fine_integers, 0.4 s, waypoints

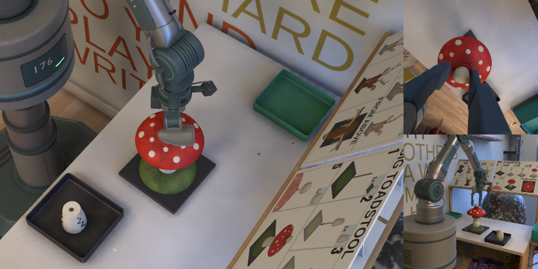R 567 -4 212, 0 0 -100, 63 -78 -1, 42. Camera 997 -574 1317, -29 46 -84, 77 63 8
56666,-381,21171,-29590,-10402,29,4164

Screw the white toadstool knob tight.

57395,1231,21215,-21311,-22995,-49,4164
